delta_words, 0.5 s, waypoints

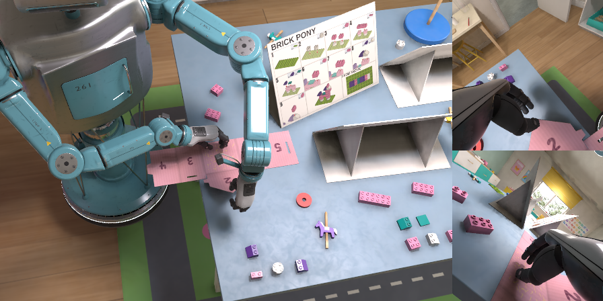R 20 1339 829, 34 94 8, 92 -35 19, 21, tips 16 29 125, 21 65 125, 4 65 125. L 74 1272 620, -26 87 43, -18 -48 86, 21, tips 15 -29 124, 21 -65 125, 4 -64 125. Base. Camera 1363, 4 86 52, 100 -4 0

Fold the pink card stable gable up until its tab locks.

R left 1 down 7 near 3 tipaway 0 open 9t496491500i500499500m500500500 L left 2 down 30 away 21 tipaway 1 ccw 3 tipleft 5t500500499i500501500m500500500 B500500500
